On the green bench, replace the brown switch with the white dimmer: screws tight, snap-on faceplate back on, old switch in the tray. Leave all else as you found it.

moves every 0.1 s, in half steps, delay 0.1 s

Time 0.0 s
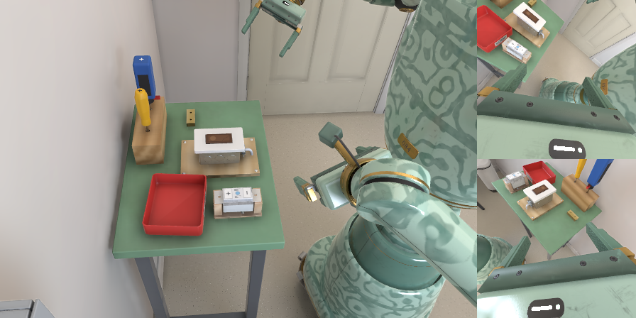C548 R521645482447561441416471545110e622619510 L544629360489565575590474535110e605609274

hold
Le498486494
Le494466484
Le493452480
Le493448480
Le493448482
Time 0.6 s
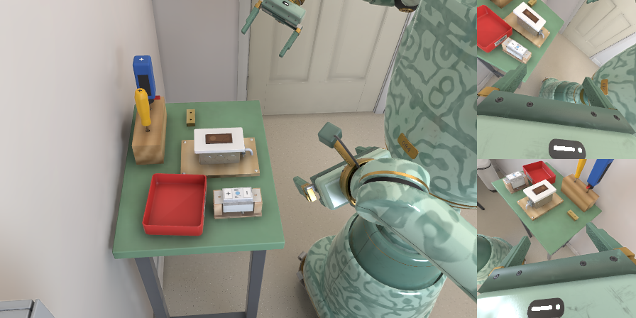C548 R521645482447561441416471545110e622619510 L544630360489565575590474535110e603600270

Le491450487
R499500490503494503500 L501494507504502502500e492460491
R494502466512480511500 L501484523511504506500
R489504438524462519500 L503470543522506510500
R482504412535442528500 L504454563534510515500
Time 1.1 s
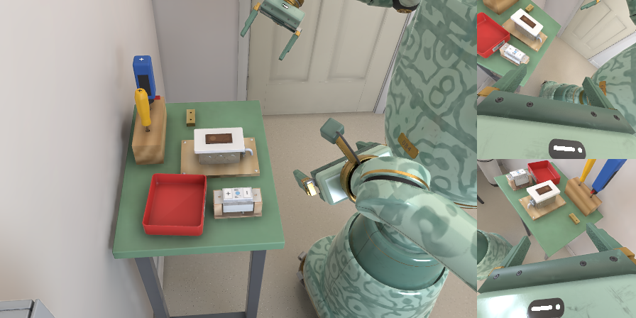C548 R520645477450562439414463534110e621620510 L544627363489560579591475532110e602593268

R481504399540432537500e429518506 L504440571544510520500
R480500401544430541500e425518502 L504428571550506520500
R481496408545430546500e420508503 L499420562554500519500
R484490418545432546500e420500506 L492416549554492519500
R484488424546432547500e418498503 L488418535554486517500
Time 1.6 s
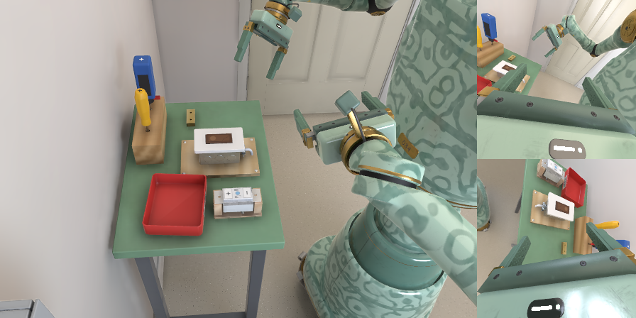C548 R514645449465572440441434455110e597623512 L544607382484514598597482519110e601609276

R482484431545434548500e416494498 L479422516552480511500
R480480435543436550500e418492494 L469432498549472508500
R482478439546436550500e419490489 L461446483542466503500
R481476442547436551500e419492480 L455462467536462498500
R483474444546438550500e423496472 L449482454529460493500
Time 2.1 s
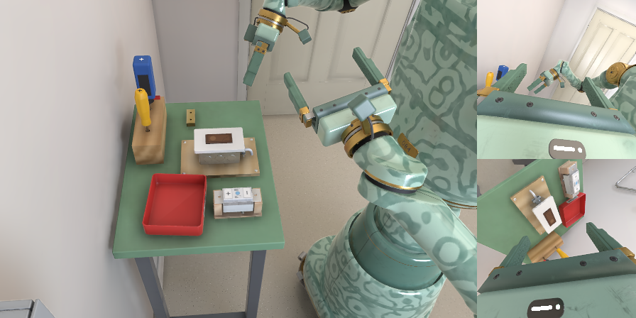C548 R509640433463579451506450414110e579621511 L536591382462477590592478533110e606623284

R482472446546440550500e427500465 L448500447524456487500
R482470446548440549500e431502457 L447516440517454483500
R484470445550438549500e434504451 L451534431510454481500
R488470444550438549500e440506446 L457550429503456476500e511460461
R490472443550440549500e446506444 L465562430498458473500e510460462
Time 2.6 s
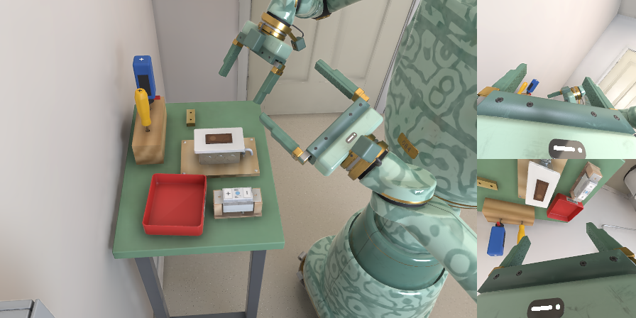C548 R505632418450578464567508426110e559621500 L522595365427472562567460562110e612624281

R493474440552440548500e449504441 L474570430492462473500
R497478439554440543500e452502439 L482572431488466474500
R502484435555440542500 L492574433485468471500
R509490431557440544500 L499576435484472469500
R515496429557440541500 L506576437482476470500
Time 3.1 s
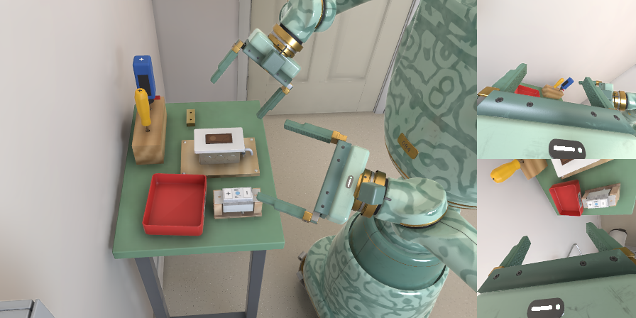C548 R504626399434569470573568498110e543622480 L517617345406503533528455584110e616613272

R519506425557440538500 L513576439481478472500
R525516422558438537500 L521574439479478470500
R532526421560438535500 L526572438479480470500
R541538422560438533500 L530570440477484470500
R548548421560438530500 L535568440477486470500
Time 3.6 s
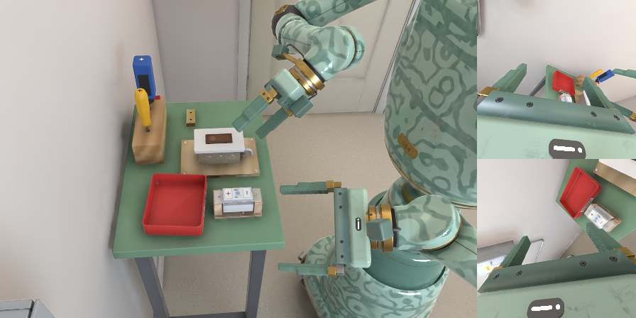C548 R512632378429563468527566570110e535620463 L523637328406533511501469595110e622608268

R553560424560436530500 L542564439475486469500
R560574426562434528500e483482432 L547562438475488469500
R566584432561436527500e488482428 L551558440477490467500
R564584442555440524500 L549548444478492469500
R554572458544452517500 L541536456482494476500
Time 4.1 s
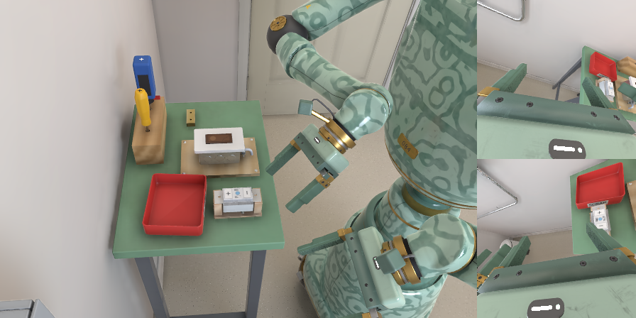C548 R526650360431562464469520593110e532617448 L535652312418557494486491599110e626603265

R539552474530468511500 L530524471487496485500
R519526489514484504500 L515510487493498492500
R506506498
hold
hold
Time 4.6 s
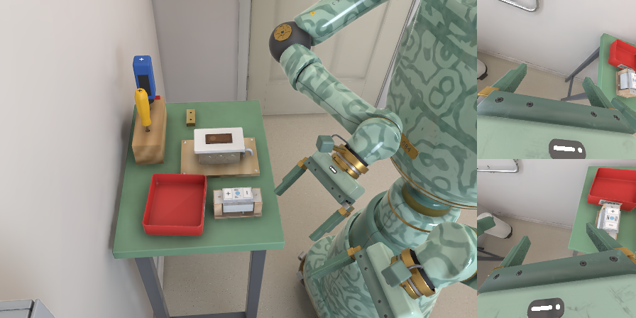C548 R532659355433564462450499587110e533616439 L540656307424564487483500599110e629600264

L501500502
hold
B502497494
B506492481
B510486465
B514480450
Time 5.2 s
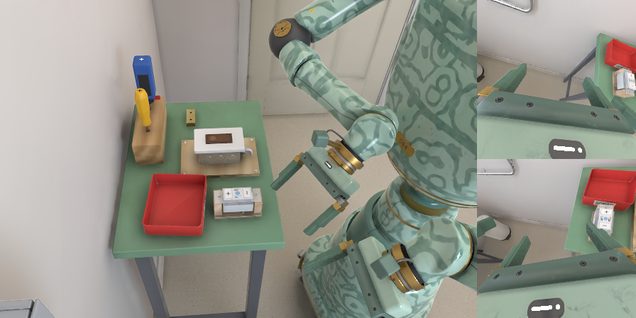C548 R527659362431564466455500589110e532616446 L533657314424564491489500599110e618600266

B517475440
B519472434
B520471431
B519472431
B517474437
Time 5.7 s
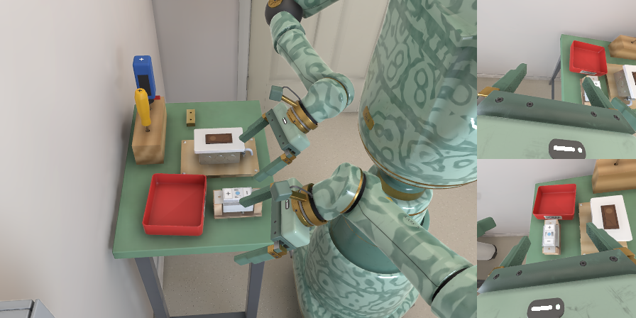C548 R509659396426564482476500597110e533616473 L504657348424564508511500599110e582601279

B515477446
B512483459
B508489473
B504496488
hold
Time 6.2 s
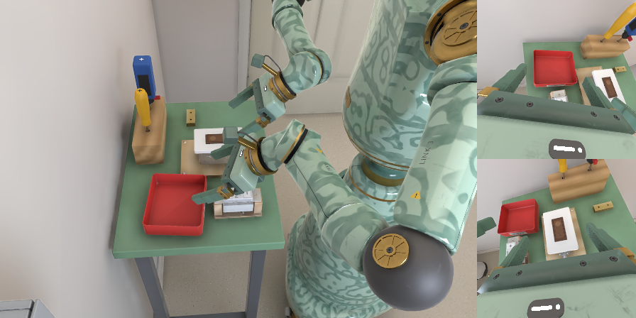C548 R502659423424564494492500600110e538616498 L488657376426564520526500596110e550601299

hold
hold
hold
R484514500500500500490
R470530497
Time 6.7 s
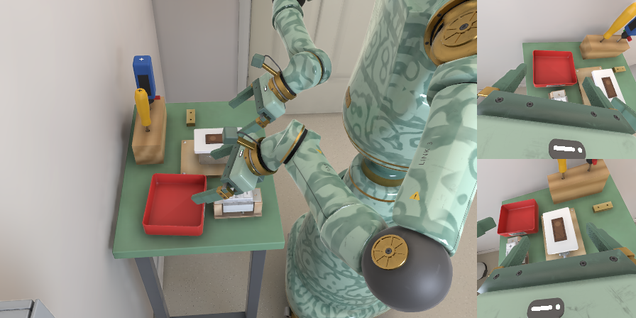C548 R501659422424564494492500600110e538616498 L489656375426564520526500596110e550601298

R465538496500498500500
R466540498
R475534498
R485530498
R492526499
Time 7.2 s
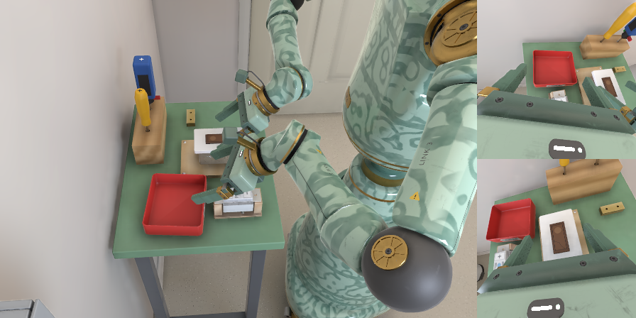C548 R493669421424564493491500600100e537615495 L489657375426564520526500596110e550601298

R493522501
R497514500
hold
hold
R500498500498500501471
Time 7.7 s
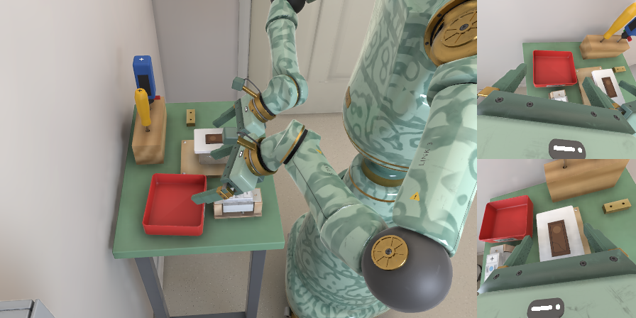C548 R491673421424564493491500600100e537616494 L489657375426564520526500596110e550601298

hold
hold
hold
hold
hold
R502488496
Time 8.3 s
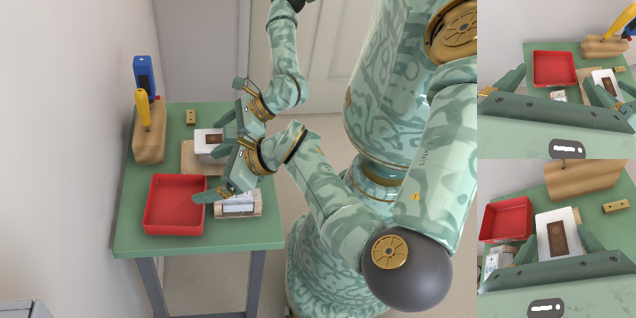C548 R491673421423564493491500600078e537616494 L489656375426564520526500596110e550601298

R502474496
R500468497
R500468503
R501466510
R503468521e493478525
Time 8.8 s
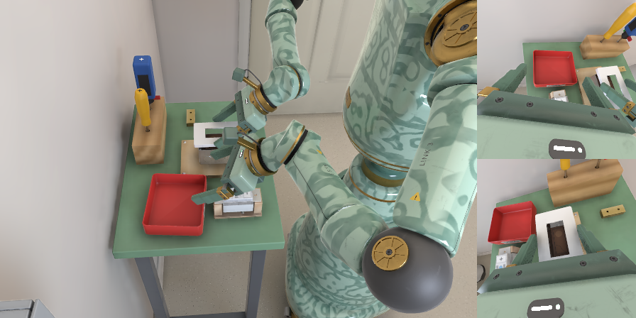C548 R491666422424564493491500600078e536614497 L489657375426564520526500596110e550601298

R505480546500498500500e499476548
R508494570500496500500
R510504584500494500500
R511508589
R511510586500496500500
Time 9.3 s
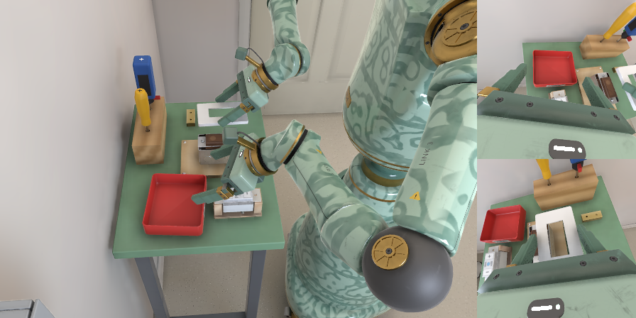C548 R493664438424564490487501599078e538609511 L489657375426564520526500596110e550600298

R510514581501496502500
R509524569501496502500e526482554
R508534554500496500500
R504540539
R505544527
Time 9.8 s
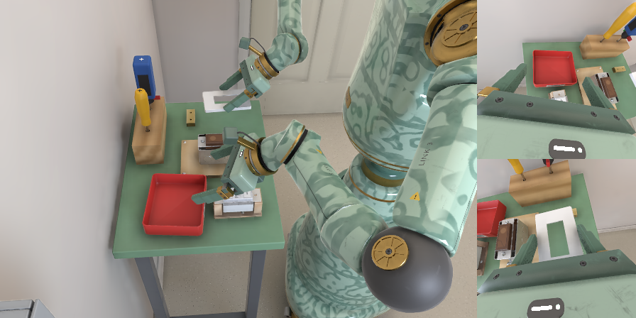C548 R496671457424564487484500599078e546604528 L489657375426564520526500596110e550601298

R503550516
R504556510
R501550504
R501540502
R502522499
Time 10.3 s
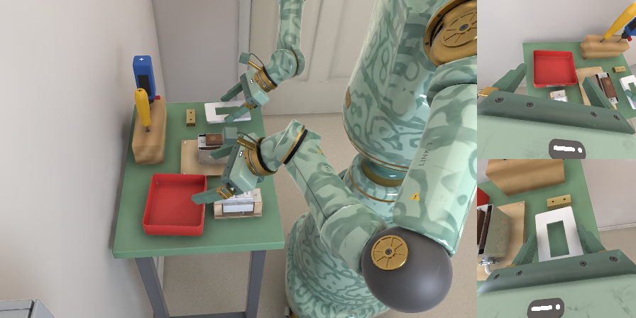C548 R496685460424564487483500599078e549611527 L489657375426564520526500596110e550601298

hold
hold
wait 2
R501506502
R501514502500502500500
R500516500500502497500
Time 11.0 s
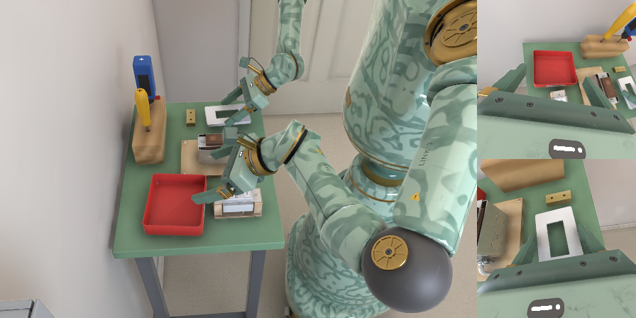C548 R496687460424564487484500599078e549612526 L489657375426564520526500596110e550601298

R500514500500500497520
R500508500
hold
hold
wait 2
R503474500
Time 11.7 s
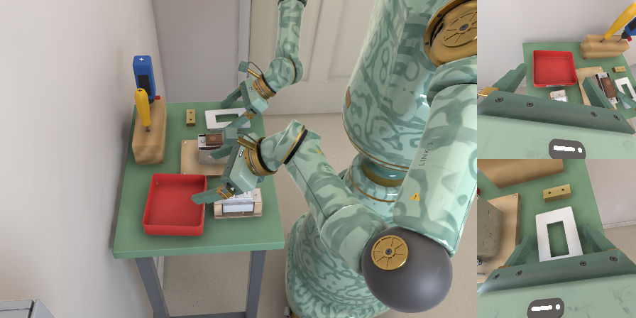C548 R496690460425565488484500599098e549613525 L489657375426564520526500596110e550601298

R502448499500500500482e493472514
R490432495500500503500e488464513
R475428493500502506500
R455428488499502508500
R439432484499502511500
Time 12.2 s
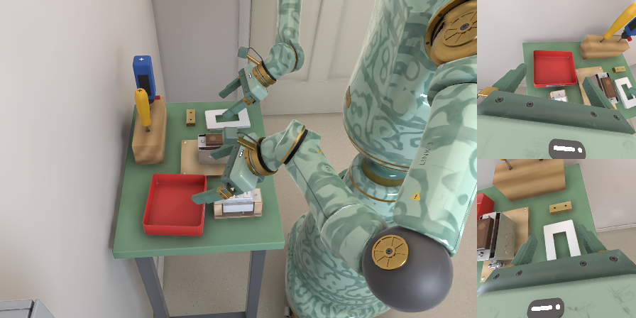C548 R494676459424564488485500599080e547606528 L489657375426564520526500596110e550600298

R429434479498502513500
R426436479498502513500
R428438481498502513500
R433442484498502513500e473472478
R448454487498500510500
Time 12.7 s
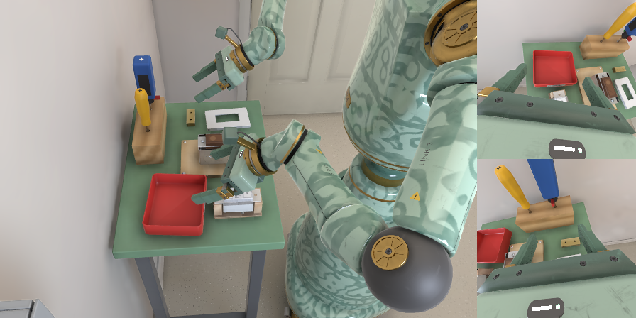C548 R473657454416554489487500599080e539597523 L489657375426564520526500596110e550601298

R462466490498500507500
R482482494
R496494498
R500500500501500502500
R501500502
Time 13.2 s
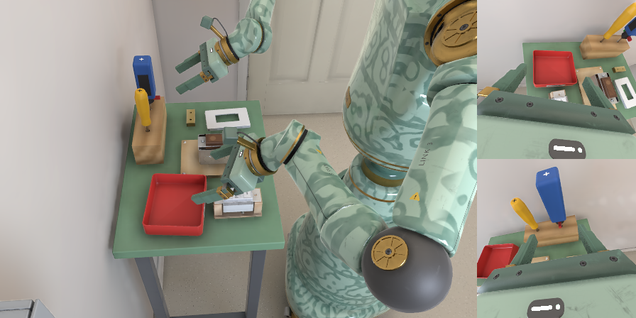C548 R467651452414550488487501599080e537595521 L489656375426564520526500596110e550601298

hold
hold
hold
R482510500500502500500
R462520499500504500500
R452524497
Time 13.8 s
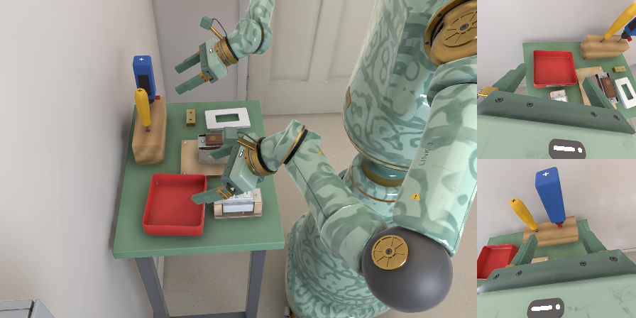C548 R464653452414550490488500599080e536596518 L489656375426564520526500596110e550601298

R449526499500504500500
R452524499
R456518498500502500500
R460512497
R466510498
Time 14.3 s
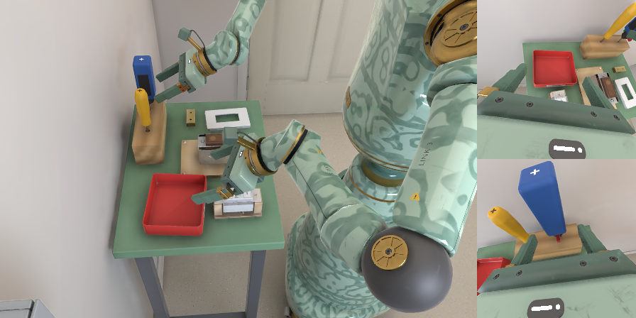C548 R450659451414550492490500600080e533599510 L489657375426564520526500596110e550601298

R469506498
R473504497
R486502499
R497500500
hold
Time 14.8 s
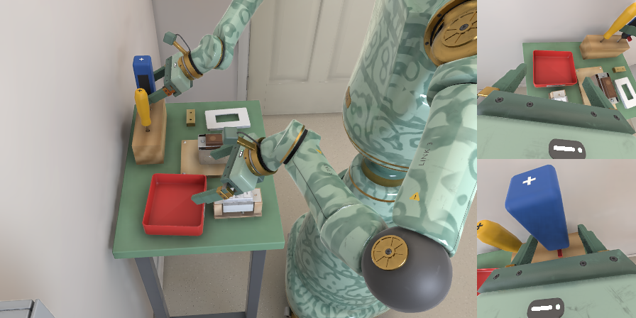C548 R444661451414550492490499600080e531599505 L489657375426564520526500596110e550601298

R500498500498500501460
R500498500500500500460
R500498500500500500463
hold
R501498502
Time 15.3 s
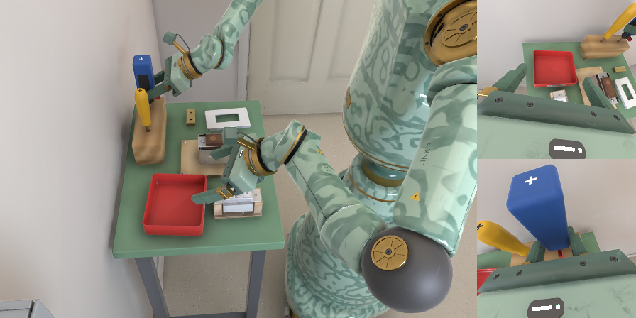C548 R443661451414550492490500600042e531599505 L489657375426564520526500596110e550601298

hold
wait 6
R503476500
R503452500
R500438500e492456515
R502436499
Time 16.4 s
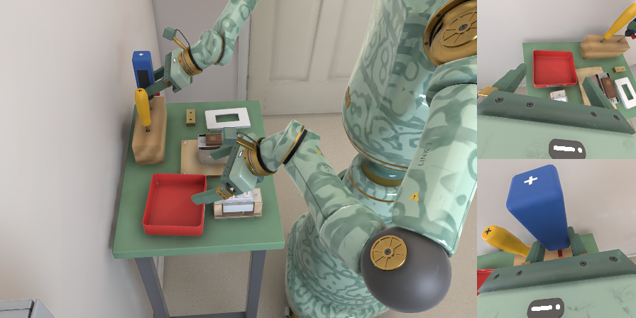C548 R444656451414550492490500600042e531596507 L488657375426564520526500596110e550601298

R500436500
R502438499
R508438493500498500500
R515442487500492500500
R527456474498482501500
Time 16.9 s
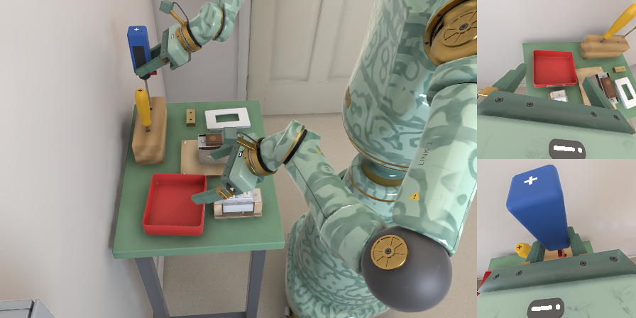C548 R444640450414550491490500600042e530586511 L488657375426564520526500596110e550600298

R539474463498472501500
R547486456500466500500
R550492454499466498500 L503496503501500502480
R553494451499466498500 L506488522504506507500
R554494453498466501500 L508476543506514513500
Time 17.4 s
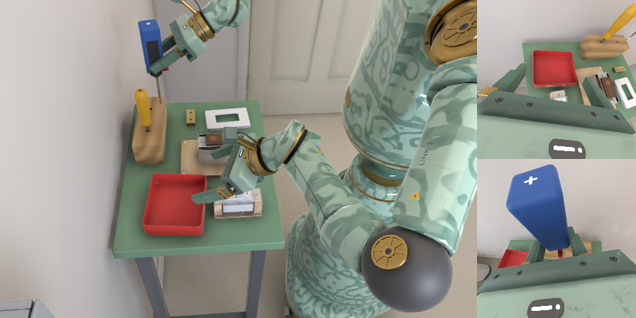C548 R455633441419551470466500594042e532580517 L489656376426564521526500596110e551601298

R553494454498466501500 L511466565509518519500
R553494454499466498500 L514460578510522523500
R556494454499466498500 L516456582511524525500
R556494454498466501500 L516456582514524525500
R553494457498466501500 L516456579514524525500
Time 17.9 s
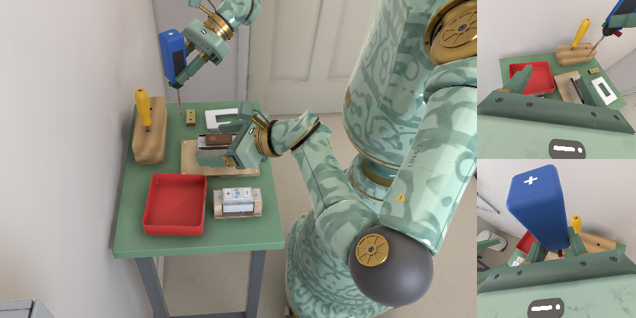C548 R470633428433551446438501578042e533577520 L491647393421548538543499590090e548606302

R548494461499470498500 L516458573510524523500
R539496469499476498500 L513468558509518519500
R528496478500482500500 L510478542506512513500
R516496488 L507488520504508507500
L504494507
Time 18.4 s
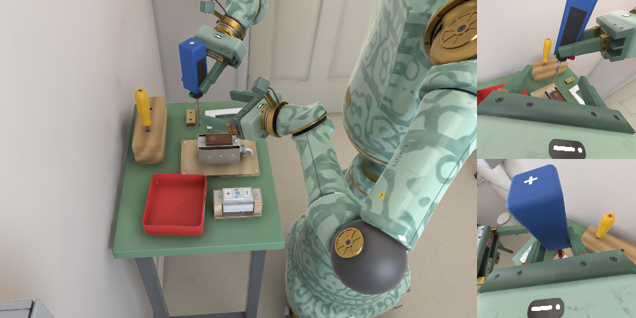C548 R481632419449551431420502561042e532574519 L495638410422529556559500581090e545612308

hold
R500498500498500501500
hold
hold
hold
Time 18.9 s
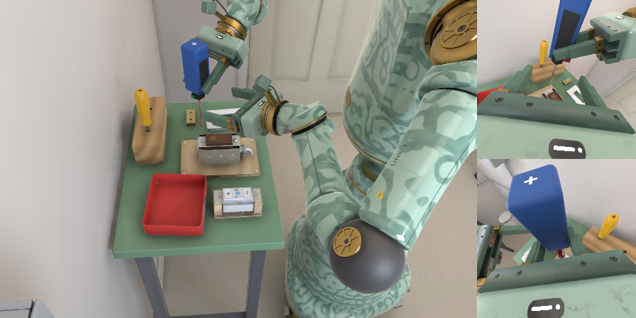C548 R482632418449551430420502560042e532574519 L495638411423527558560500580090e545612309

hold
hold
hold
L502498499
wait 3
L482502510
L465506520
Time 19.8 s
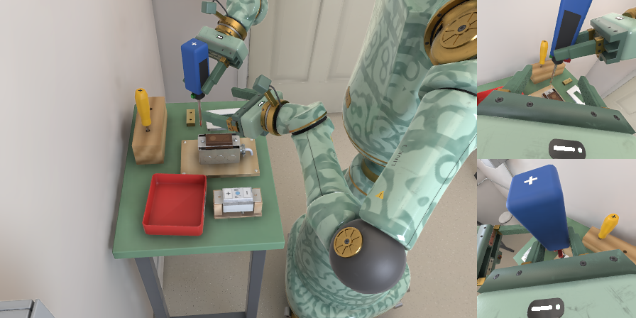C548 R482632418449551430420502560042e532574519 L494638412423527558560500580090e544612309

L457506524
L459506523e470500526
L463502522
L469500519
L475498520
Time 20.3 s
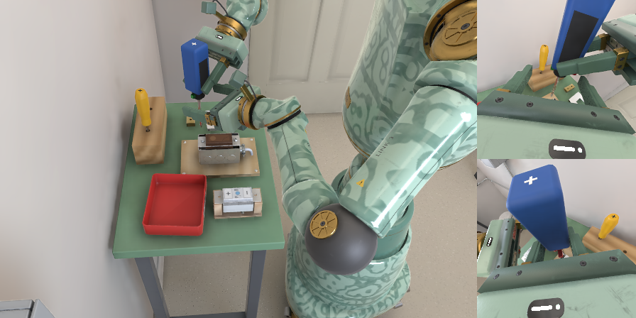C548 R481632418449551430420502560042e532574519 L483639418423527558560500580090e538613315

L479498518
L488500511
hold
hold
L502498499500500500467
hold
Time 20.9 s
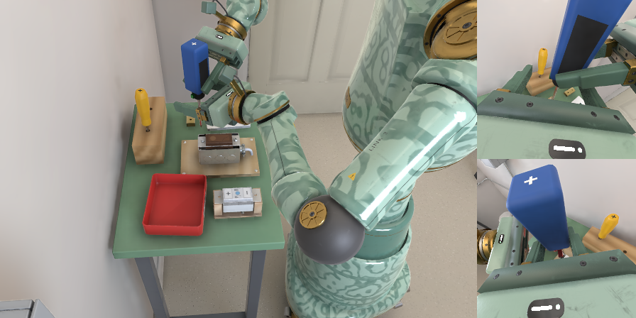C548 R482632418449551430420502560042e532574519 L479639420423527558560500580090e535613319

hold
hold
hold
hold
L513500491500498500527
L525500480
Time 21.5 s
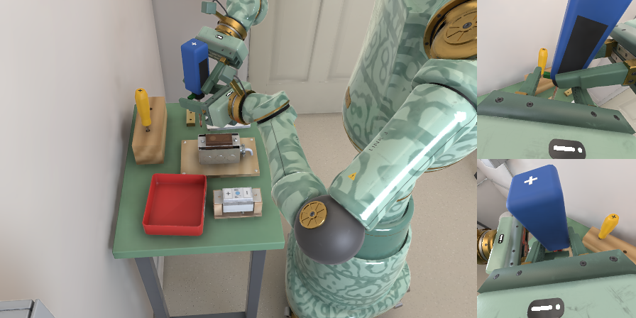C548 R482632418449551430420502560042e532574519 L480639420423528557560500580057e535613319

L537500473
L548504466500502500512
L552516460497502497500
R503500500 L553530457495502494500
R503510500 L551548458492504491500
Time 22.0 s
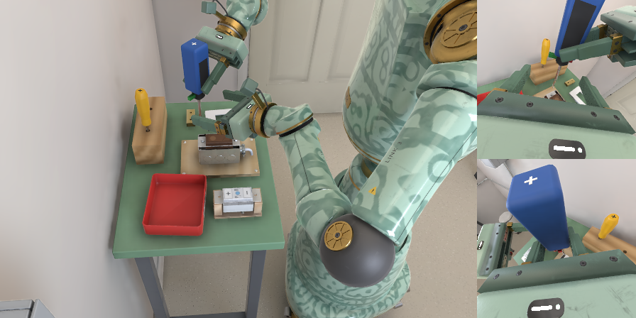C548 R482632418449551430420502560042e532574519 L493643410424531557560500580096e544612308

R500522500 L545560461491506487500
R500528500 L539564463490506485500
R500528500501500502500 L536560466489506488500
R501526502 L530546474492506491500
R501522502 L521532482495504494500
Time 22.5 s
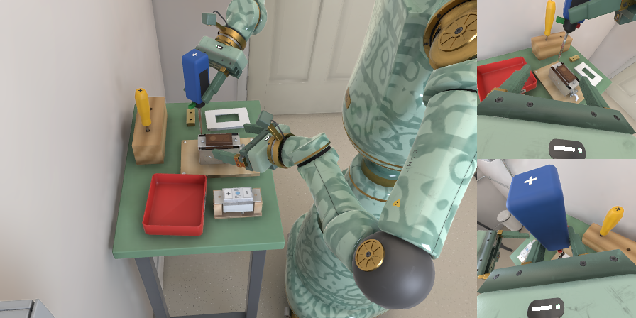C548 R482640418449551431420501560042e532581518 L503658401431543558565500576096e552609302

R501512502 L511518491
R503502500502500499500 L503504497499500498500
L500498500
hold
hold
